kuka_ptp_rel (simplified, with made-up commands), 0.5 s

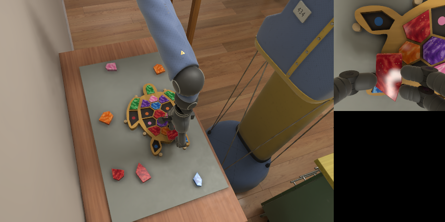R joints 94 17 -114 114 -69 -6 -71, 599 15 925, 0 -3 -100, -23 -97 2, 32, tips 0 -29 159, 15 25 160, -15 25 160. Torso joints 827. Camera 886 384 1813, -28 -46 -84, -91 42 8

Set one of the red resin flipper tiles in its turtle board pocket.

PTP_REL {A1 -1.97, A2 11.15, A3 0.55, A4 11.47, A5 -2.21, A6 -4.58, A7 48.13}
GRIP(17.0)
SET_torso({t1 -2.9})
